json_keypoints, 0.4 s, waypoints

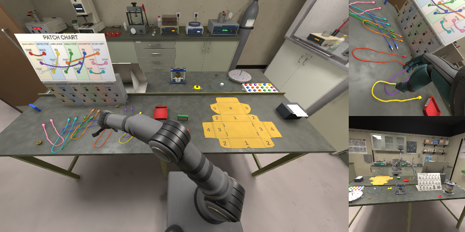R 398 502 133, 4 3 -100, 84 54 5, 40, tips 13 13 104, 20 66 106, 5 65 105. Base. Head 0 50. Camera 16 160 687, 64 0 -77, 0 -100 0
{"arm": {"points": [393.2, 498.8, 253.2, 372.8, 485.6, 131.9, 423.3, 518.1, 134.7], "thumb": [12.5, 12.7, 104.4], "index": [20.4, 65.6, 105.5], "middle": [5.1, 65.3, 105.4]}, "base": [0.0, 0.0, 0.000], "head": [0.001, 0.872]}

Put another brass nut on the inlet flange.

{"arm": {"points": [393.1, 499.0, 253.1, 372.7, 485.8, 131.9, 423.1, 518.2, 134.7], "thumb": [12.4, 12.8, 104.4], "index": [20.4, 66.2, 105.6], "middle": [5.0, 66.1, 105.3]}, "base": [-4.1, 128.0, 0.003]}
